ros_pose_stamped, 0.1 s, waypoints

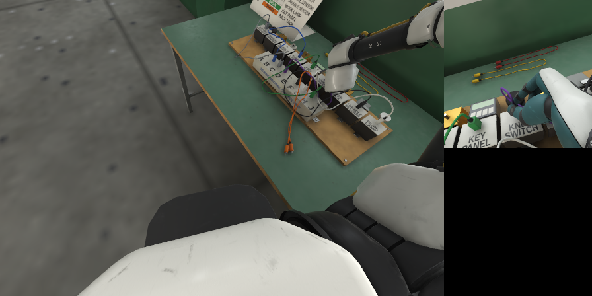R 550 -595 96, 73 -18 -65, -19 -98 6, 0, tips 19 38 124, 17 54 126, 6 44 67, -10 39 59, -21 39 53. Base. Head -12 57. Camera 130 -16 524, 39 -11 -92, -21 -98 3
pose: {position: {x: 0.5500, y: -0.5946, z: 0.0964}, orientation: {x: 0.907, y: -0.074, z: 0.411, w: 0.065}}
gripper: {position: 0.0000}
thumb: {thumb_x: 0.0187, thumb_y: 0.0380, thumb_z: 0.1244}
index: {index_x: 0.0167, index_y: 0.0536, index_z: 0.1256}
middle: {middle_x: 0.0064, middle_y: 0.0438, middle_z: 0.0667}
ring: {ring_x: -0.0096, ring_y: 0.0395, ring_z: 0.0590}
little: {little_x: -0.0211, little_y: 0.0394, little_z: 0.0533}
base: {forward: 0.0000, left: 0.0000, turn_left: 0.000}
head: {pan: -0.215, tilt: 1.002}

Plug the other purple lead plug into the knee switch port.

pose: {position: {x: 0.5479, y: -0.5937, z: 0.0810}, orientation: {x: 0.910, y: -0.076, z: 0.403, w: 0.060}}
thumb: {thumb_x: 0.0176, thumb_y: 0.0604, thumb_z: 0.1152}
index: {index_x: 0.0206, index_y: 0.0313, index_z: 0.1154}
middle: {middle_x: 0.0064, middle_y: 0.0448, middle_z: 0.0624}
ring: {ring_x: -0.0096, ring_y: 0.0407, ring_z: 0.0566}
little: {little_x: -0.0211, little_y: 0.0404, little_z: 0.0519}
base: {forward: -0.0005, left: -0.0004, turn_left: 0.001}
